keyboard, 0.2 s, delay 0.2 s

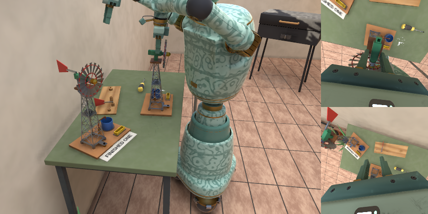R -255 252 1220, -26 94 -21, -42 9 90, 31. L -11 385 1198, -8 100 1, 9 0 100, 32. Base. Camera 729, 0 51 86, 100 0 0

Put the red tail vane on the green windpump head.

L> d1 r25
